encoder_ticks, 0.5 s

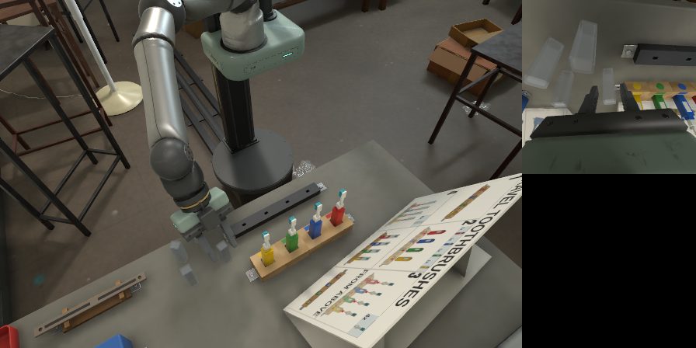R joints 57 70 47 57 -28 43 -37, 693 -401 53, 49 8 -87, -16 99 0, 40. Torso joints 498. Camera 1018 -453 688, -56 27 -78, 50 87 -6
2702,2848,2580,2696,1725,2540,1632,40,498

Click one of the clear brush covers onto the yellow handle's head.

2702,2848,2580,2696,1725,2540,1632,0,498
